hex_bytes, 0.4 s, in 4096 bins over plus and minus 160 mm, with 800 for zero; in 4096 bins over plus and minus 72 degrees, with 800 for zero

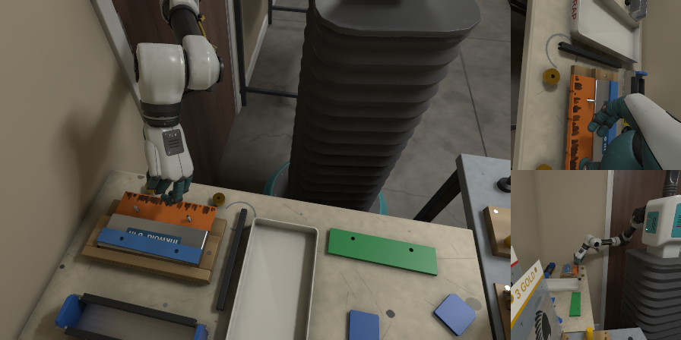R -188 522 332, -50 86 -5, 53 27 -81, 36, tips 15 21 124, 24 71 126, 6 73 125, -10 40 66, -21 39 59. Base. Camera 610, -2 82 57, 100 2 0

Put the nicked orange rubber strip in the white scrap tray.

85A7C87FD81D5FE4E4BD77FF81F7F48007E77F48007F07F4800800800800800800800800800
